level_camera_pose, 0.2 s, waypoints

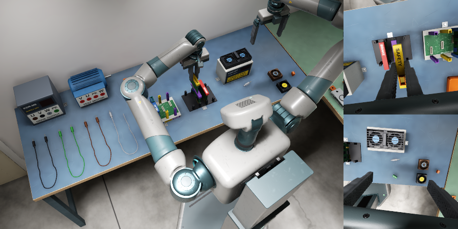R 407 1122 1078, 0 100 0, 94 0 33, 128. L 66 1262 959, 0 100 1, -92 1 -39, 17. Base. Camera 1478, -3 86 51, 100 3 0
R602780519500600500594500533128 L516816490500600501408501461017 B500500500

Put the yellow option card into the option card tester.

L499815482500600500408500460000
